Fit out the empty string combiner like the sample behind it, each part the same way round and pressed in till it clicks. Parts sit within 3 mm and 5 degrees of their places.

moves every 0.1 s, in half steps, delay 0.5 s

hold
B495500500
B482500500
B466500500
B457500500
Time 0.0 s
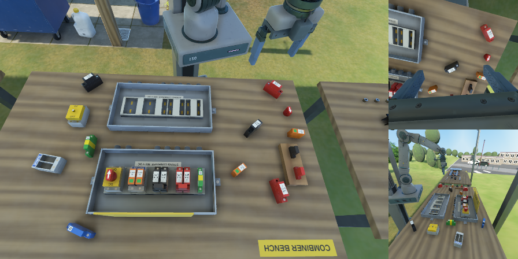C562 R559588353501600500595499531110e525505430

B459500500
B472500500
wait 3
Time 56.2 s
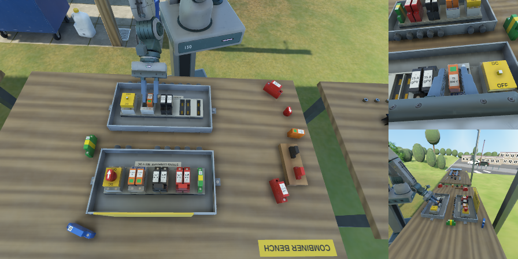C562 R469635347500561421400501501027e458522434

R418488443506496500500e441540514
R407494434506496500504e446546496
R403502426506496500500
R403506426506496502500
R405510426506496502500
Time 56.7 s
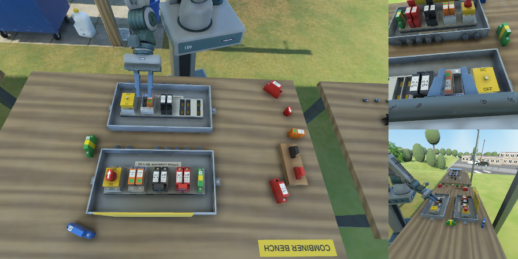C562 R462628345501563422400500499027e453522445

R411512428506496502500
R423514435506496500500
R438516445506498500500
R460516460
R479514473
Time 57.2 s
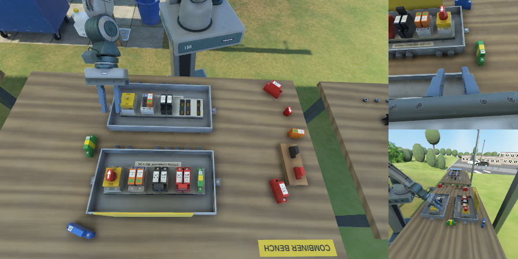C562 R438628326504567426400501495031e440536440

R492510488500500502500
hold
hold
hold
R500512492500502500500
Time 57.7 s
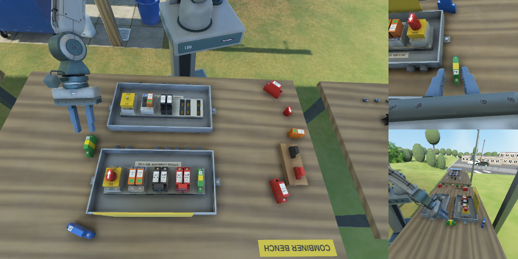C562 R424632314506570429400501493031e435547431

R501526482498504498500
R503542472498506498500
R501548470
R503540472
R501530482
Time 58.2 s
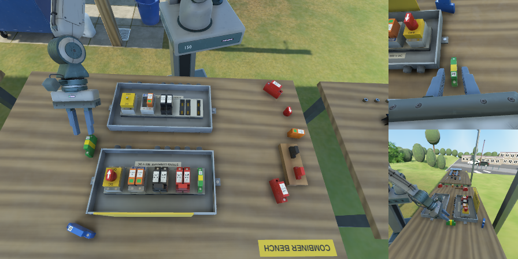C562 R423633313505570429400500494031e435548429

R500514492
R500504498
hold
R500500500500502500469
R500500500
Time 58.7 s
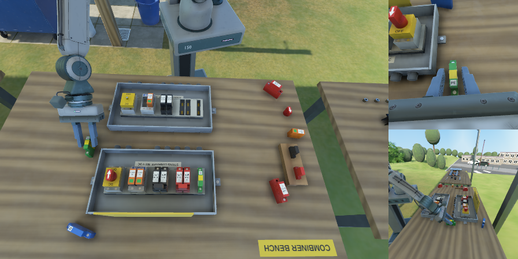C562 R424643306504570428400501496031e435555422

hold
hold
hold
hold
R502482502
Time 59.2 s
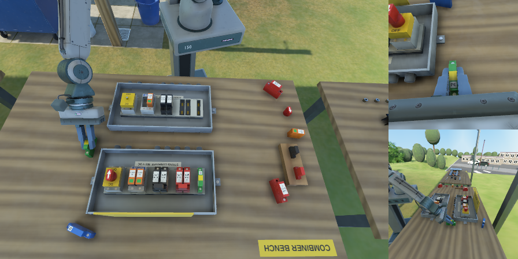C562 R423644306503570428400501497012e435555421

R506464504e506478512
R524440511e519454519
R547430520
R573430533
R592444542
R602460548
R608468548502500500500
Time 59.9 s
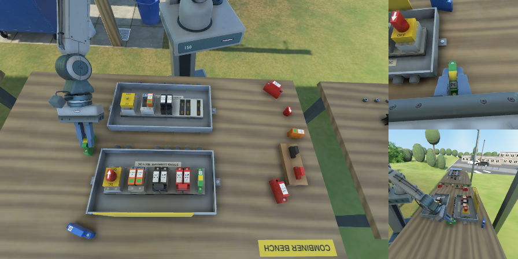C562 R425638307503570428400501497012e437551423

R610478548
R612484547500502500500
R610492550
R610496552e568454509
R610502550e564464507
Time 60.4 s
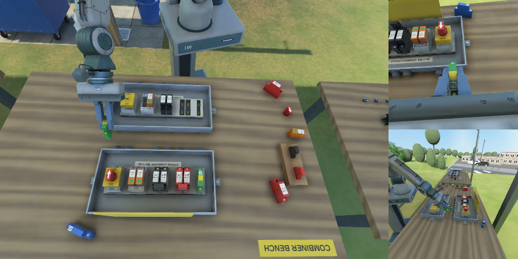C562 R448624317502570428400501497012e452530429

R610508550502500500500e566468501
R612514549e566476495
R610518550500502500500
R606528548
R600536544
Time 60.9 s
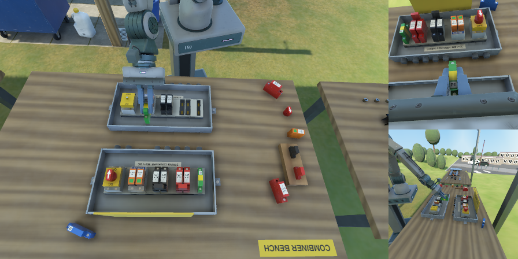C562 R477622330501570428400501499012e471517431

R584544537
R561548528
R535542515
R516532507
R504516502
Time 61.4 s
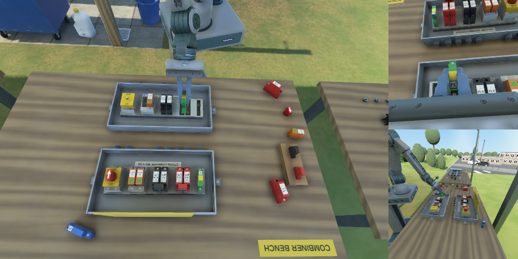C562 R504628342501570429400501500012e485513428

hold
R500500500
R500500500
hold
R498504500
